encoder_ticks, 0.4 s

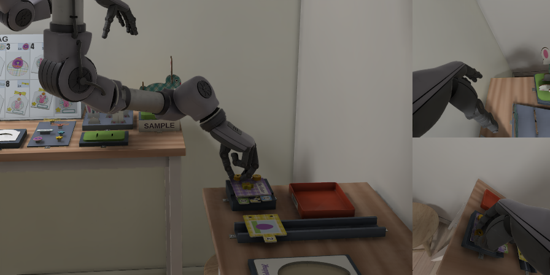R joints -10 -2 84 -36 -53 64, 385 -327 51, -1 1 -100, 67 -74 -1, 13, tips 15 32 124, 22 60 125, 5 59 125, -11 40 63, -27 38 57. L joints 23 23 88 24 -74 -1, 593 425 282, 0 0 -100, -100 0 0, 96, tips 15 12 123, 26 -105 124, 5 -106 125, -16 -106 122, -40 -102 103. Torso joints 731. Base. Camera -656 -1325 609, 65 69 -31, 73 -68 0
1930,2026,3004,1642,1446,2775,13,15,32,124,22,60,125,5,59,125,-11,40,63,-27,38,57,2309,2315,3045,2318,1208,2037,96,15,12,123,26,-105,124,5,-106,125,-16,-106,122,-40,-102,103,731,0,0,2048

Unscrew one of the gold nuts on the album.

1879,2160,3114,2166,1571,2042,0,16,44,120,21,51,122,5,52,122,-11,41,58,-27,39,53,2308,2314,3046,2317,1209,2037,96,15,12,123,26,-105,124,5,-106,125,-16,-106,122,-40,-102,103,731,0,0,2048
